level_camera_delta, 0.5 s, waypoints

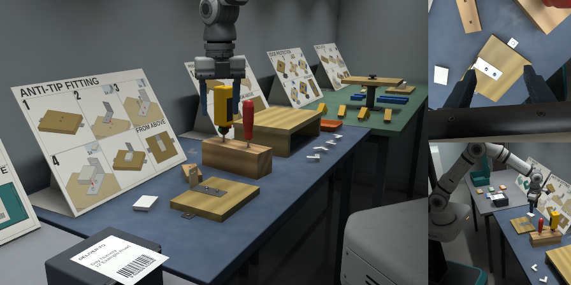R 11 185 913, 0 100 0, 99 0 15, 62. Base. Camera 1179, 0 28 96, 100 1 0

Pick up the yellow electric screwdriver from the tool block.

R513420623500437500500
